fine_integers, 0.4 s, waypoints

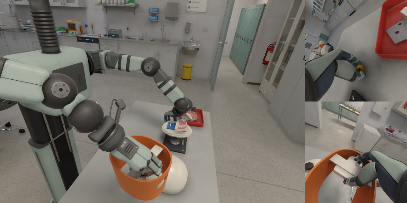R 543 -164 1101, 9 42 -90, 98 -20 0, 54, tips 12 6 105, 20 74 105, 5 71 105, -8 37 47. L 469 347 871, 1 -1 -100, 90 -44 1, 21, tips 13 -20 105, 20 -52 106, 5 -56 105, -8 -34 55. Base. Camera 665 -438 1448, -33 82 -47, 92 40 4
54317,-16360,110087,-21839,-17894,-4893,5417,1234,575,10459,1995,7365,10519,487,7138,10485,-826,3655,4712,46922,34742,87093,26499,16570,-15,2110,1274,-2019,10516,2007,-5203,10584,506,-5575,10501,-833,-3351,5533,0,0,0

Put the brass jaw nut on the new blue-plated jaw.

54332,-16397,110136,-21757,-17977,-4858,3958,1490,3391,9960,1846,5907,10423,502,5792,10218,-825,3663,4715,46917,34740,87071,26523,16492,2,336,1380,-3846,9987,1906,-4646,10327,517,-4664,10257,-833,-3401,5283,-1,-13,1
